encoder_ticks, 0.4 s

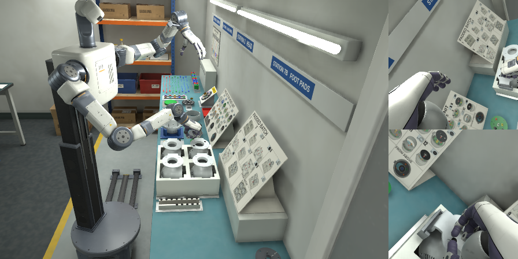R joints 42 4 -60 84 18 -69 34, 562 105 177, 3 2 -100, 87 49 4, 1, tips 17 34 106, 19 56 108, 7 44 70, -10 40 63, -21 40 57. L joints 80 72 -38 111 92 -95 15, 470 343 572, 0 0 -100, -93 38 0, 96, tips 15 21 118, 21 -114 119, 4 -115 121, -13 -115 117, -28 -113 96. Torso joints 861. Base. Camera 858 -1173 929, -20 86 -47, 97 24 4
2530,2096,1362,3003,2253,1267,2429,1,17,34,106,19,56,108,7,44,70,-10,40,63,-21,40,57,2956,2866,1614,3305,3096,968,2224,96,15,21,118,21,-114,119,4,-115,121,-13,-115,117,-28,-113,96,861,0,0,2048

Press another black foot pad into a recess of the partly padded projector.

2521,2094,1358,2981,2249,1292,2424,0,17,36,106,19,56,107,7,44,71,-10,40,63,-21,40,56,2956,2867,1614,3305,3096,969,2224,96,15,21,118,21,-115,118,4,-116,120,-13,-115,117,-28,-113,96,861,0,0,2048
